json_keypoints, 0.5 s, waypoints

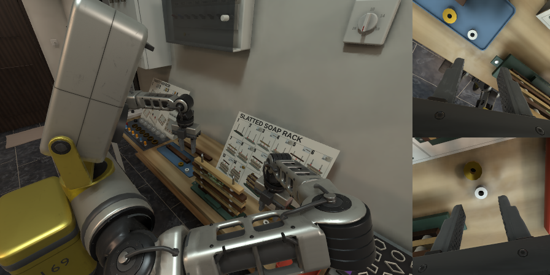R 470 -202 848, 0 0 -100, 2 -100 0, 44. L 421 189 927, 1 -1 -100, 42 -91 1, 44. Base. Camera 22 -416 1425, 55 66 -52, 76 -65 -1
{"right": {"points": [470.0, -202.0, 967.9, 469.2, -169.6, 848.0, 470.4, -233.6, 847.8]}, "left": {"points": [419.9, 189.4, 1046.9, 434.2, 159.5, 927.2, 407.5, 217.7, 926.6]}, "base": [0.0, 0.0, 0.000]}

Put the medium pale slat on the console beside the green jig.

{"right": {"points": [470.0, -201.8, 968.4, 469.4, -169.3, 848.5, 470.3, -233.3, 848.2]}, "left": {"points": [412.2, 67.5, 1121.8, 442.1, 55.0, 1001.9, 382.6, 78.6, 1001.8]}, "base": [-0.3, 0.0, 0.000]}
